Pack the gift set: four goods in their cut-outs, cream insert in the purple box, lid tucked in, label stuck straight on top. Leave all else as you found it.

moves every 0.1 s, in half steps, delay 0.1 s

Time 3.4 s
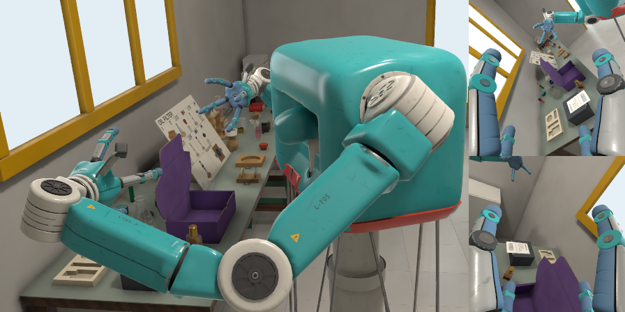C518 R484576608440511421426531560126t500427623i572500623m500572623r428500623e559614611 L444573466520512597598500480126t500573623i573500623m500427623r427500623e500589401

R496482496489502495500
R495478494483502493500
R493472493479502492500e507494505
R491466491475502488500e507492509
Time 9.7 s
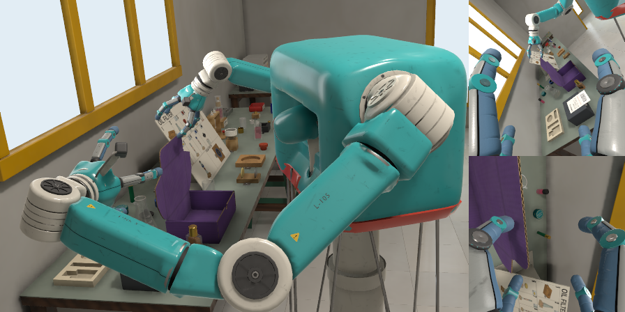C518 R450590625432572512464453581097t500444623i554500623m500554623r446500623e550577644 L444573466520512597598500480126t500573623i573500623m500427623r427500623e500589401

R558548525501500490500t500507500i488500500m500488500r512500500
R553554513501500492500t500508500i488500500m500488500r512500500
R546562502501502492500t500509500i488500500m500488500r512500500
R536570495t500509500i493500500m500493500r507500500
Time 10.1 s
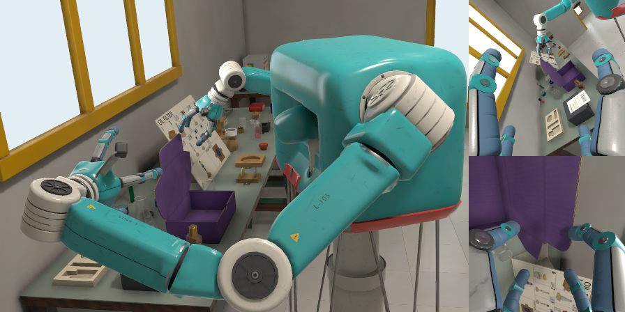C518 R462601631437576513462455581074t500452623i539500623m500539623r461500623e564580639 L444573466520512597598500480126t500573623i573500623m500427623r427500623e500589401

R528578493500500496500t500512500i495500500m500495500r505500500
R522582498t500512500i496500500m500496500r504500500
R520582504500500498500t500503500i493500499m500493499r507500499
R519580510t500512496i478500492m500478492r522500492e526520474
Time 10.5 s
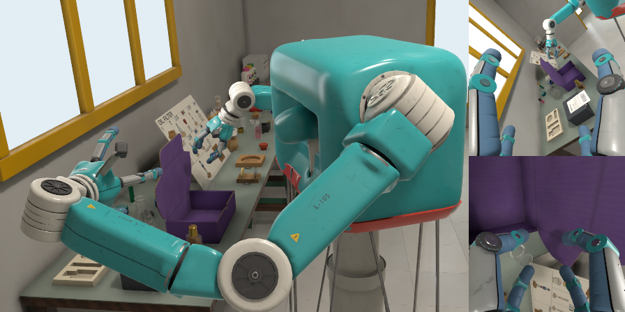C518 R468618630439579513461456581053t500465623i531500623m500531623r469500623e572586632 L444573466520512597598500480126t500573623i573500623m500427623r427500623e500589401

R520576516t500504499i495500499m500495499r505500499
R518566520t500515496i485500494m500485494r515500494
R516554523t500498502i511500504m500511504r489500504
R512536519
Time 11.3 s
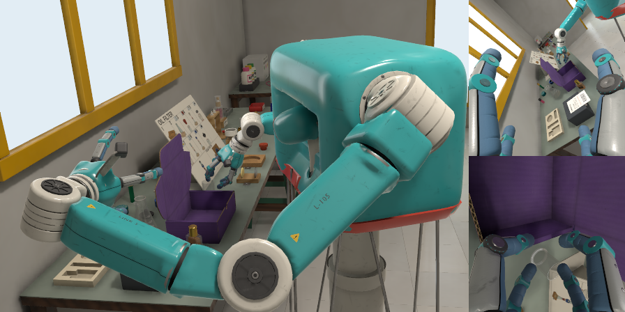C518 R473641636440579513461457581044t500471623i528500623m500528623r472500623e578591625 L444573466520512597598500480126t500573623i573500623m500427623r427500623e500589401

hold
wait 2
R496504502
R490512505
R485522507
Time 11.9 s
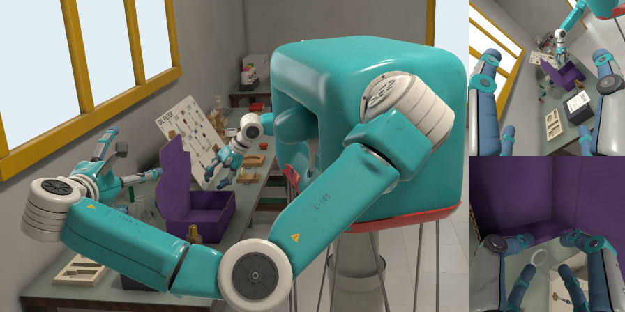C518 R473642636440579513461457581046t500471623i529500623m500529623r471500623e578591625 L444573466520512597598500480126t500573623i573500623m500427623r427500623e500589401

R479532510
R477538510
R479540508
R484536505
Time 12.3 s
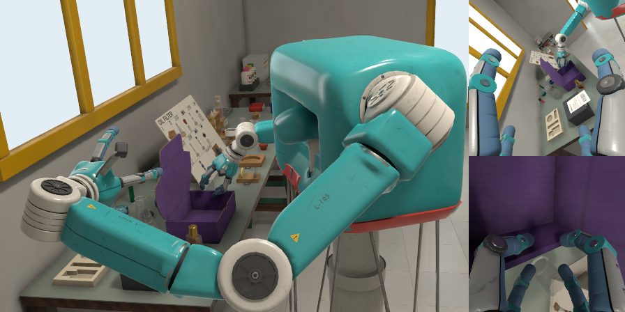C518 R468649639440579513461457581046t500471623i529500623m500529623r471500623e573595625 L444573466520512597598500480126t500573623i573500623m500427623r427500623e500589401

R490532503
R494522501
R498514500
hold
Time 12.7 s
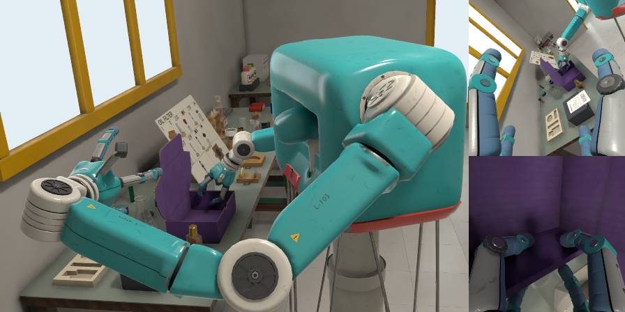C518 R465656639440579513461457581046t500471623i529500623m500530623r471500623e569599624 L444573466520512597598500480126t500573623i573500623m500427623r427500623e500589401

hold
Rt500504500i496500500m500496500r504500500
Rt500505500i495500500m500495500r505500500
Rt500505500i495500500m500495500r505500500
Rt500505500i495500500m500495500r505500500
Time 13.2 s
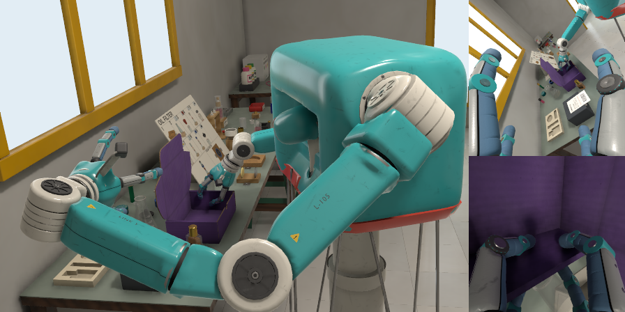C518 R465656639440579513461457581040t500474623i527500623m500527623r473500623e569599624 L444573466520512597598500480126t500573623i573500623m500427623r427500623e500589401

Rt500505500i495500500m500495500r505500500
Rt500505500i495500500m500495500r505500500
Rt500505500i495500500m500495500r505500500
Rt500505500i495500500m500495500r505500500
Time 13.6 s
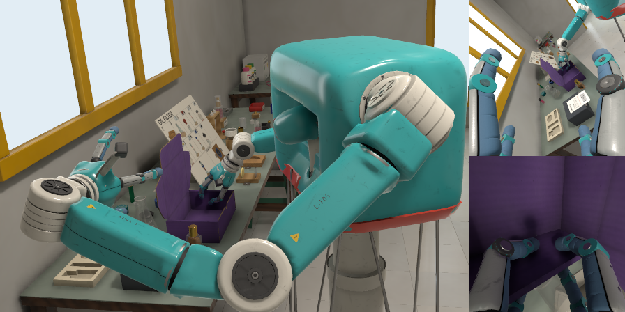C518 R465656639440579513461457581029t500479623i521500623m500521623r479500623e569599624 L444573466520512597598500480126t500573623i573500623m500427623r427500623e500589401

Rt500505500i495500500m500495500r505500500
Rt500505500i495500500m500495500r505500500
Rt500506500i495500500m500495500r505500500
Rt500501500i494500500m500494500r501500500
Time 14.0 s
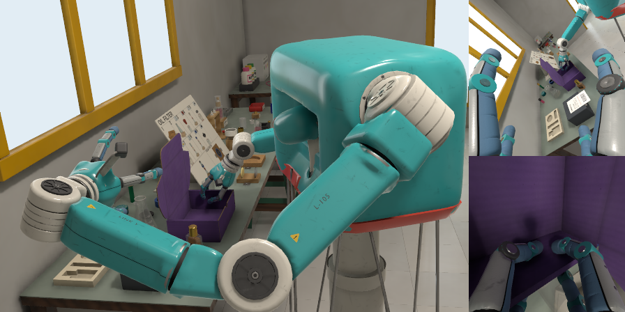C518 R465656639440579513461457581018t500485624i516500623m500516623r484500623e569599624 L444573466520512597598500480126t500573623i573500623m500427623r427500623e500589401

Rt500504498i495500498m500495498r505500498
Rt500510495i487500493m500487493r514500493
Rt500515491i480500487m500480487r522500487
Rt500516491i479500486m500478486r523500486
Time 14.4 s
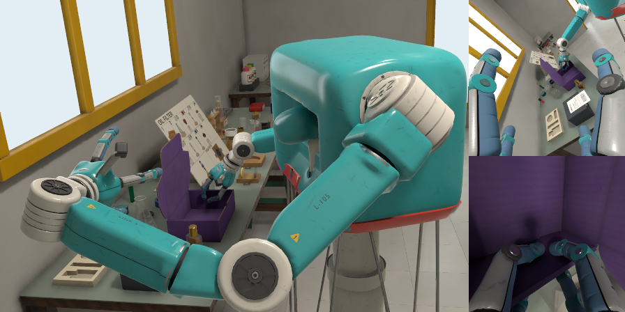C518 R465656639440579513461457581012t500488623i512500623m500513623r487500623e569599624 L444573466520512597598500480126t500573623i573500623m500427623r427500623e500589401

R500498500
R496498502r521500487
R492498505
R485498507
R479498512
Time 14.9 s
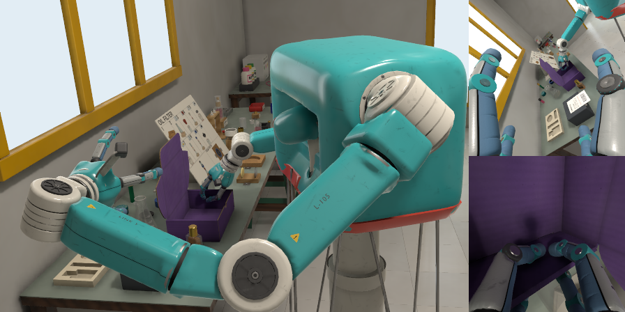C518 R464656640440579513461457581011t500489623i512500622m500513623r487500623e568600624 L444573466520512597598500480126t500573623i573500623m500427623r427500623e500589401

R475498514
R475496512
R483498508
R490498505
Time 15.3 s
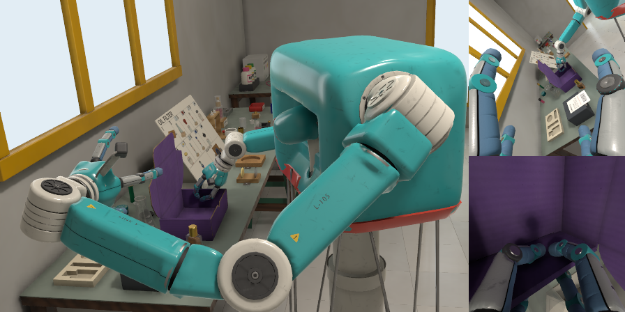C518 R459656642440579513461456581011t500489623i512500622m500513623r487500623e563600626 L444573466520512597598500480126t500573623i573500623m500427623r427500623e500589401

R496498504
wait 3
Rt500507496i489500494m500489494r511500494
Rt500501500i499500500m500499500r501500500
Rt500499500i501500500m500501500r499500500
Rt500498500i502500500m500502500r498500500
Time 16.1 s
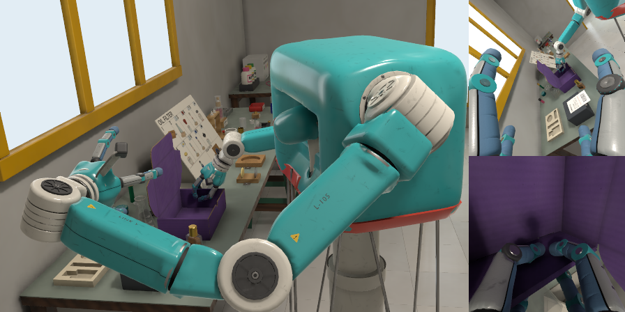C518 R458656643440579513461456581014t500487623i514500623m500514623r485500623e562600626 L444573466520512597598500480126t500573623i573500623m500427623r427500623e500589401

Rt500497499i503500499m500503499r497500499
Rt500491500i508500500m500508500r492500500
Rt500488500i512500500m500512500r488500500
Rt500491500i509500500m500508500r492500500
Rt500496500i505500500m500504500r496500500
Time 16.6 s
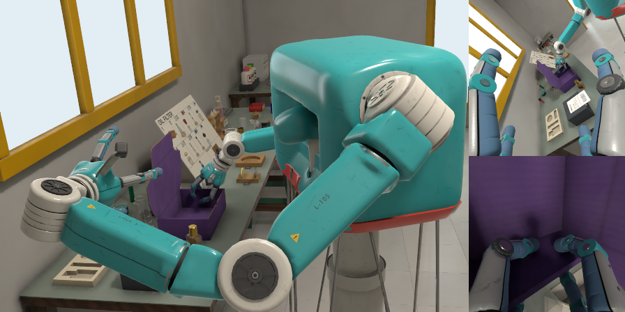C518 R458656643440579513461457581033t500477623i522500623m500523623r477500623e562600626 L444573466520512597598500480126t500573623i573500623m500427623r427500623e500589401

Ri501500500
Rt500501500
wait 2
R502492500
R504484498
R506470497
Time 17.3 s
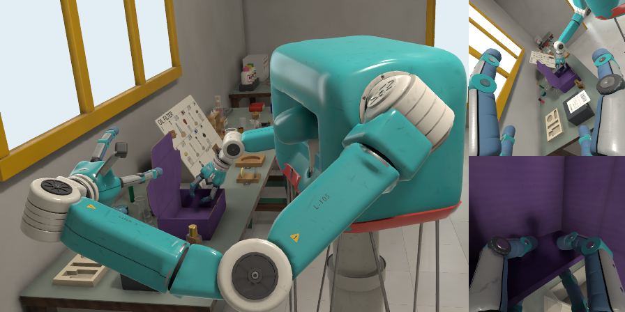C518 R458656643440579513461457581036t500476623i525500623m500525623r475500623e562600627 L444573466520512597598500480126t500573623i573500623m500427623r427500623e500589401

R510458499
R516444499
R520432494
R519420488e524464518
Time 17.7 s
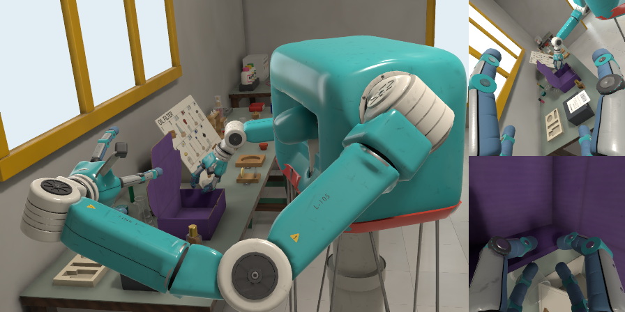C518 R461646642440579513461457581036t500476623i525500623m500525623r475500623e565597628 L444573466520512597598500480126t500573623i573500623m500427623r427500623e500589401

R514410481e518462520
R505400469e506466522
R494394458e488470525
R479396446e465476529
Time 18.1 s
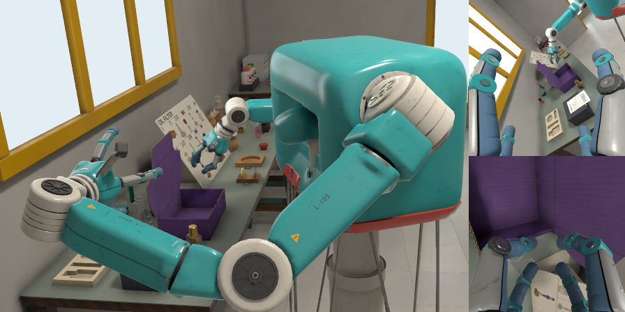C518 R463626637440579513461456581036t500476623i525500623m500525623r475500623e568589633 L444573466520512597598500480126t500573623i573500623m500427623r427500623e500589401

R466400437
R455410428498500502500
R444422419496500502500
R436436411492498505500
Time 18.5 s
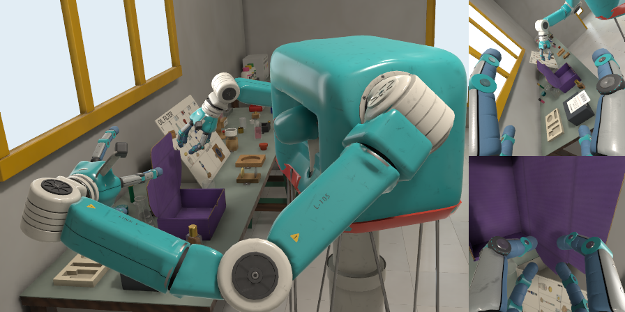C518 R455606622439578513461457581036t500476623i525500623m500525623r475500623e557585639 L444573466520512597598500480126t500573623i573500623m500427623r427500623e500589401

R432444410487494507500
R431452408483492510500
R433456404479492510500
R433456402477492510500e396500479
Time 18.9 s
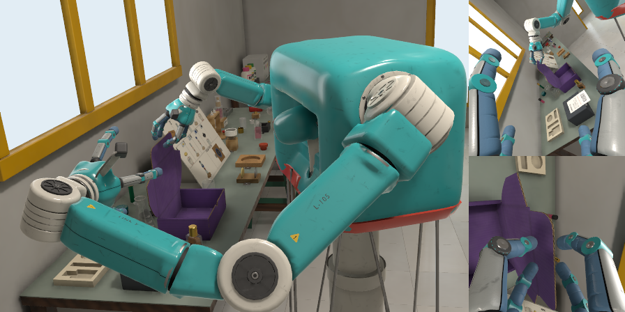C518 R441594602435576502460463584036t500476623i525500623m500525623r475500623e532584641 L444573466520512597598500480126t500573623i573500623m500427623r427500623e500589401

R433456402477492508500
R435454400477490508500
R438456397477490508500
R442460397478492506500
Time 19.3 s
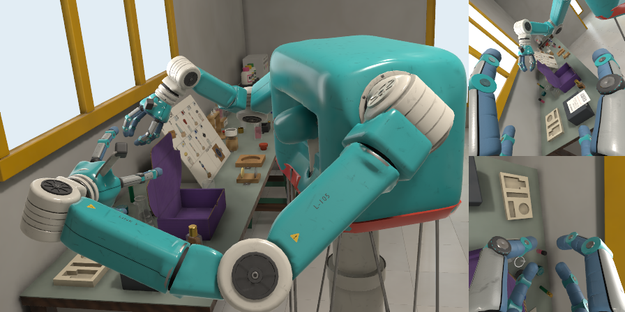C518 R426585580431571485456475587036t500476623i525500623m500525623r475500623e508585635 L444573466520512597598500480126t500573623i573500623m500427623r427500623e500589401

R446466396480492506500
R455476406484494505500
R466488419488496503500
R481496444
